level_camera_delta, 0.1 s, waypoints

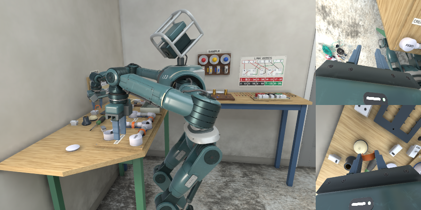R -426 332 1228, -14 97 21, 83 0 56, 36. L -148 276 631, -5 100 1, 24 0 97, 42. Base. Camera 1277, -1 26 96, 100 4 0

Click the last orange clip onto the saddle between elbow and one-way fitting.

R544501501500538500465 L500500500500500501500 B499500500
